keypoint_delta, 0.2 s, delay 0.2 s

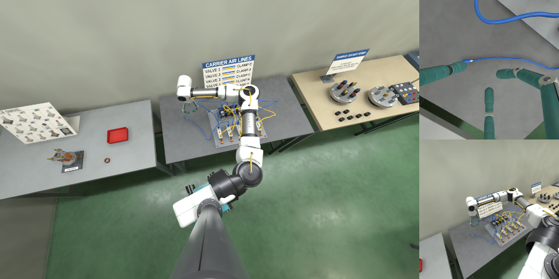R -148 940 601, -1 100 4, 30 4 -95, 45, tips 0 -47 200, 17 10 199, -17 10 200. Base. Head -28 69. Camera 1140, 0 93 36, 100 0 0

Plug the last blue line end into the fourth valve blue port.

R478561516473499494517501507t500500500i500500500m500500500 B500500500
